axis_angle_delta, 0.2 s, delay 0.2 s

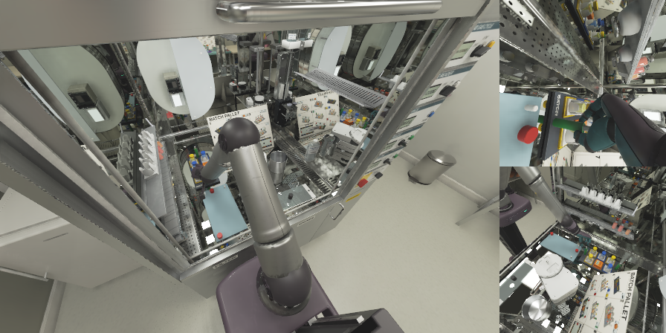R 674 91 81, 48 -41 -77, 64 77 -2, 6, tips 15 32 124, 15 61 125, 6 45 62, -10 43 56, -22 42 51. Base. Camera 16 121 784, 63 -29 -72, -42 -91 0

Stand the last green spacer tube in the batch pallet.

position: 0.0 0.0 0.8; gripper: 1.9; thumb: 0.1 -1.2 0.0; index: 0.0 1.2 0.0; middle: 0.0 0.0 0.2; ring: 0.0 -0.2 0.2; little: 0.0 -0.1 0.1
base: 0.0 0.0 0.0
